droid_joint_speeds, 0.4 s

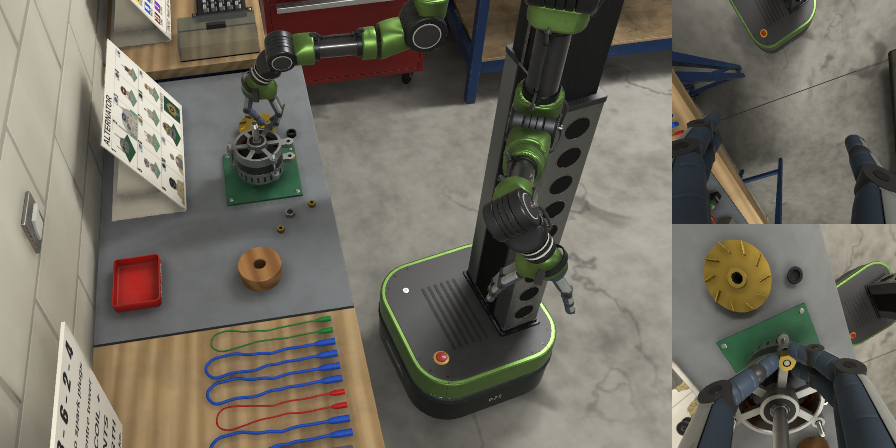R joints 12 -1 92 -13 -56 -160, 495 -331 137, -6 2 -100, -87 49 6, 9, tips 0 -13 145, 12 12 146, -12 14 146. L joints 51 -14 124 -42 -106 -101, 199 480 257, 0 0 -100, -81 59 0, 126, tips 0 75 145, 12 -74 147, -12 -74 147. Torso joints 832. Base. Camera 798 1129 1439, -20 -62 -76, -94 34 -3

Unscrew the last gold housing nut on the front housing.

[-0.17, 0.08, -0.09, -0.84, -0.46, 1.60, 0.85, 0.000, -0.028, 0.006, 0.000, 0.020, 0.004, 0.000, 0.021, 0.003, -0.01, 0.00, 0.00, 0.00, 0.00, 0.00, 0.00, 0.000, 0.000, 0.000, 0.000, 0.000, 0.000, 0.000, 0.000, 0.000, 0.000, 0.000, 0.000, 0.000]
